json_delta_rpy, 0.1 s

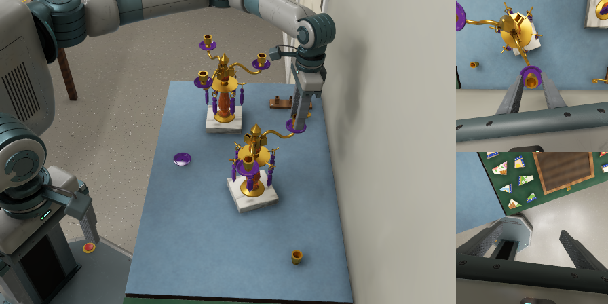R 478 -211 1180, 0 0 -100, 0 -100 0, 128. L 588 484 1008, -4 -5 -100, -59 81 -2, 40. Base. Camera 893 -414 1821, -35 61 -71, 87 50 0

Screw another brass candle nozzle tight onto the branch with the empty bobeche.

{"left": {"position": {"x": 0.4, "y": 0.0, "z": 0.1}, "rotation": {"roll": 0.4, "pitch": 0.6, "yaw": 11.8}}}
